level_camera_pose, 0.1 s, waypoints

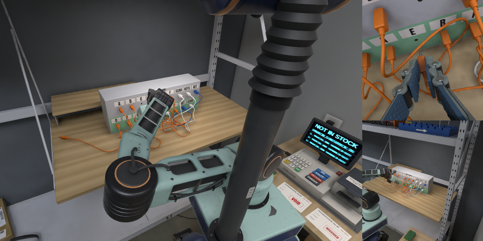R -154 522 748, -36 73 58, 86 1 52, 12. Camera 583, 2 56 83, 100 -4 0
R461630437464573558586501552012

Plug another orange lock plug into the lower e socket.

R458630442465574558586500552000
